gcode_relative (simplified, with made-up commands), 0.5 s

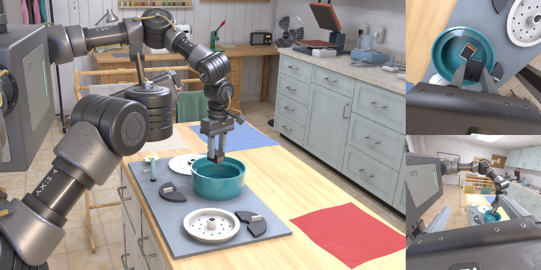R 378 -222 500, -4 100 -7, 93 6 36, 110. L 617 214 163, 0 0 -100, -83 -56 1, 35. Base. Camera 372 -1037 713, 15 92 -36, 99 -15 2

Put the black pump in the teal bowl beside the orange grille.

T2 G91 G1 X14.2 Y13.7 Z-40.0 A0.1 B-0.2 C-18.2 S29.7
